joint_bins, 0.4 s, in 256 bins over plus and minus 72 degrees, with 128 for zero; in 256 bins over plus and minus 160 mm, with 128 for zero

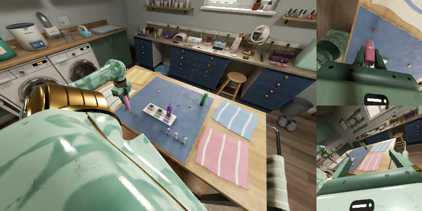R joints -35 26 40 126 -76 69 -82, 311 -328 247, 70 71 -4, 69 -69 -22, 110. L joints -39 54 45 117 109 -125 -19, 228 533 136, -1 0 -100, 89 46 -1, 27. Torso joints 427. Base. Camera 89 60 601, 43 50 -75, 76 -65 0

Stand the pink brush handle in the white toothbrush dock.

128 128 128 128 128 128 128 255 131 148 114 127 128 144 183 0 128 128 128 128
